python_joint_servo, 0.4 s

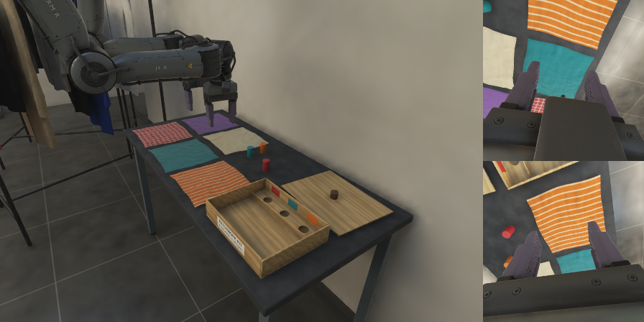R joints 9 -9 -25 83 -38 -96 -47, 411 14 1055, 0 0 -100, -93 -36 0, 64. L joints -17 -2 -3 113 -22 -96 -32, 326 191 1050, 0 0 -100, -83 -56 0, 64. Torso joints 742. Base. Camera 413 -889 1402, 6 87 -48, 100 -7 1
right.servo_j([0.162, -0.151, -0.439, 1.449, -0.663, -1.682, -0.822])
right.gripper.move(0.064)
left.servo_j([-0.296, -0.027, -0.054, 1.971, -0.380, -1.683, -0.561])
left.gripper.move(0.064)
torso.move(0.742)
base.move(0.000, 0.000, 0.000)

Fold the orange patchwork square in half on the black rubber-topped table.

right.servo_j([0.172, -0.165, -0.468, 1.419, -0.710, -1.674, -0.882])
right.gripper.move(0.061)
left.servo_j([-0.330, -0.026, -0.060, 2.003, -0.408, -1.682, -0.599])
left.gripper.move(0.061)
